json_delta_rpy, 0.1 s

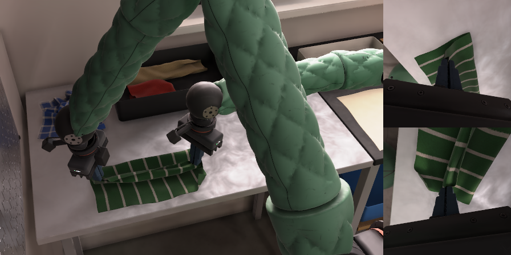R 545 427 42, 8 9 -99, 69 71 12, 2. L 490 676 65, 20 -9 -97, 91 -36 22, 2. Camera -356 519 943, 75 -7 -66, -9 -100 0

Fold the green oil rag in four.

{"right": {"position": {"x": -8.1, "y": -1.9, "z": -4.1}, "rotation": {"roll": 1.2, "pitch": -1.3, "yaw": 1.7}}, "left": {"position": {"x": -8.1, "y": -1.1, "z": -6.0}, "rotation": {"roll": -0.7, "pitch": -1.8, "yaw": -1.9}}}
